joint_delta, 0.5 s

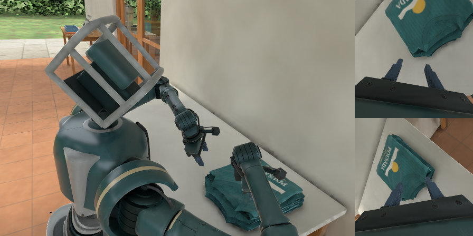R joints 80 59 -69 128 -109 82 106, 452 -187 210, 49 17 -85, -51 -74 -44, 58. L joints 100 21 -91 122 71 -96 51, 405 35 200, 49 7 -87, -65 -64 -41, 58. Torso joints 366. Base. Camera -84 -600 757, 44 78 -45, 88 -47 6

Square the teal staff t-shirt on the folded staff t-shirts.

R406542493555374413707489 L492483412528370538397489 T501 B500500500
